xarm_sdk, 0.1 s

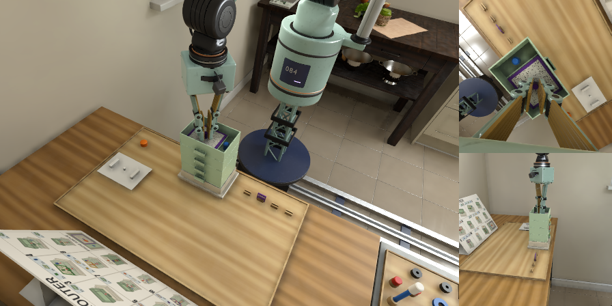R 791 -85 216, 0 0 -100, 71 -71 0, 13. Base. Camera 1316 220 784, -63 -26 -73, -47 88 9
arm.set_servo_cartesian([791.3, -85.1, 216.1, 179.9, -0.1, 45.1])
arm.set_gripper_position(61)
base.move(0.0, 0.0, 0.0)

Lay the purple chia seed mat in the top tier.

arm.set_servo_cartesian([791.5, -85.1, 212.9, 179.9, -0.1, 45.1])
arm.set_gripper_position(37)
base.move(0.0, -0.1, 0.0)
